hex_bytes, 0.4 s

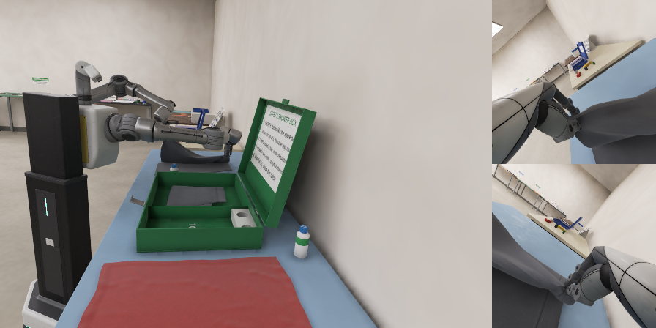R -93 461 1913, -7 94 33, -18 -34 92, 0, tips 17 44 134, 26 55 136, 5 54 137, -11 51 131. L -488 380 1847, -5 97 25, 22 26 -94, 0, tips 18 -46 132, 27 -59 137, 2 -53 134, -11 -50 131. Base. Camera 557, 2 26 96, 100 -8 0

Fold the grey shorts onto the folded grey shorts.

80395787B800800800FFF800800800800800800800800800800800800800800800800800800FFF8008008008008008008008008008008008006C273A7FF
